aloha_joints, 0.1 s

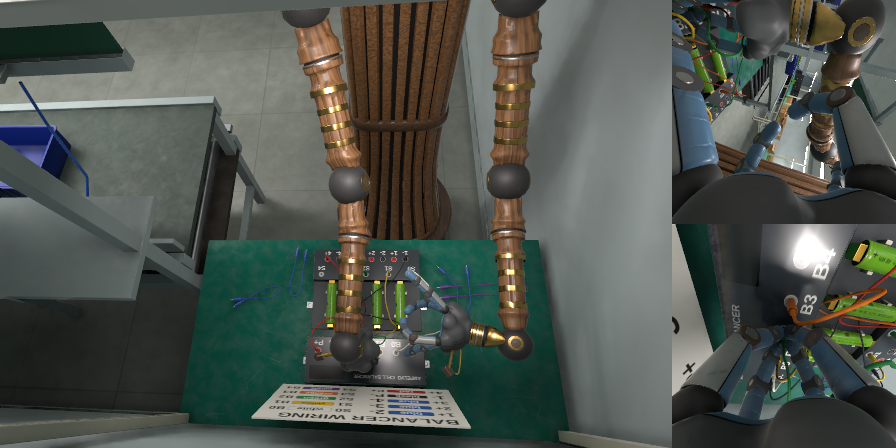R joints -20 45 38 40 -20 -84 -151, 794 -120 114, -7 11 -99, -84 54 12, 4, tips 0 -12 180, 11 0 181, 1 13 179, -13 4 181. L joints 7 37 -11 48 83 -102 138, 720 -6 327, -26 -94 -21, 77 -34 54, 21, tips 0 20 163, 143 0 160, 0 -20 163, -146 0 157. Torso joints 623. Base. Camera 934 -63 1466, -39 -11 -92, -4 99 -10
[0.115, 0.651, -0.200, 0.838, 1.452, -1.782, 2.415, 0.11, 0.000, 0.020, 0.163, 0.143, 0.000, 0.160, 0.000, -0.020, 0.163, -0.146, 0.000, 0.157, -0.350, 0.792, 0.660, 0.689, -0.350, -1.458, -2.643, 0.02, 0.000, -0.012, 0.180, 0.011, 0.000, 0.181, 0.001, 0.013, 0.179, -0.013, 0.004, 0.181, 0.623, 0.000, 0.000, 0.000]

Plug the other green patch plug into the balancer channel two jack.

[0.134, 0.609, -0.218, 0.913, 1.398, -1.756, 2.460, 0.11, 0.000, 0.020, 0.163, 0.147, 0.000, 0.156, 0.000, -0.021, 0.163, -0.146, 0.000, 0.158, -0.347, 0.793, 0.660, 0.673, -0.351, -1.444, -2.640, 0.00, 0.000, -0.013, 0.176, 0.010, 0.000, 0.175, 0.000, 0.010, 0.173, -0.010, 0.000, 0.174, 0.622, 0.000, 0.000, 0.001]
